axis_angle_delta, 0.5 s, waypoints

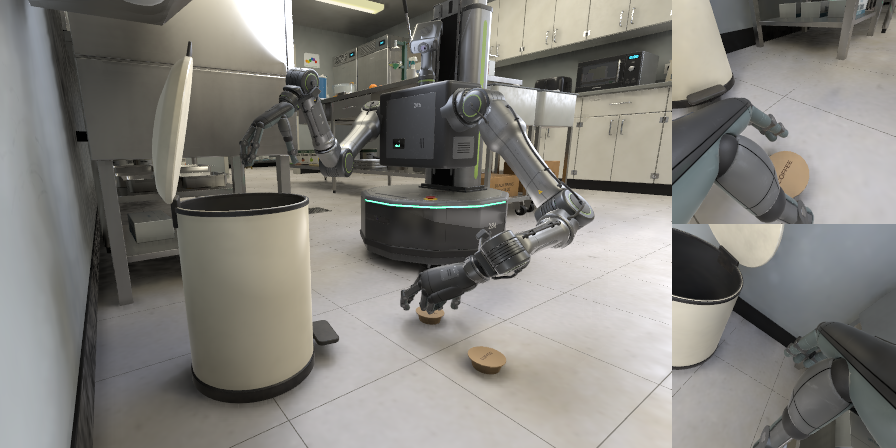R 726 72 412, 0 0 -100, 100 0 0, 114, tips 18 -13 147, 25 124 148, 5 125 149, -15 125 145, -33 123 122. L 464 433 46, -26 -43 -86, -81 59 -5, 102, tips 18 4 148, 28 -113 152, 7 -118 149, -12 -48 79, -25 -47 71. Camera 1123 1019 440, -53 -82 -21, -84 54 -2

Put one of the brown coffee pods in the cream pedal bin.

right position: 0.0 0.0 0.0
left position: 0.3 0.0 -2.6; rotation: 0.87 -0.43 -0.24 0.2; gripper: 8.9; thumb: 0.0 -0.6 0.0; index: 0.0 0.3 -0.2; middle: 0.0 0.8 0.0; ring: 0.0 0.0 -0.1; little: 0.0 0.0 0.0
